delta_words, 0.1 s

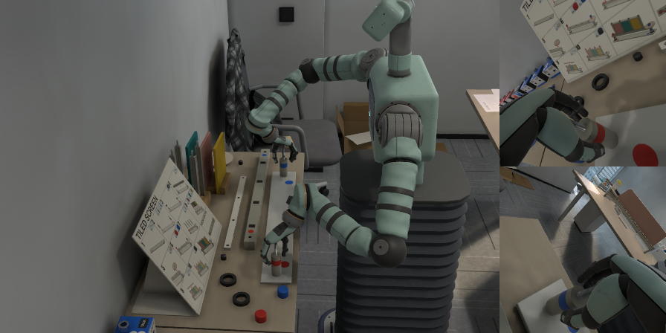R 81 1065 1925, 0 100 -1, 97 0 25, 43, tips 13 11 104, 18 67 105, 3 67 105. L 29 1070 1356, 0 100 0, 87 0 50, 43, tips 13 -12 105, 18 -67 106, 3 -67 105. Base. Camera 1146, -2 49 87, 100 4 0

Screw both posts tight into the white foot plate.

R up 1 away 1 tipaway 0 close 11t500506500i500495500m501495500 L right 0 tipaway 0 close 11t500494500i500505500m501505500 B500500500
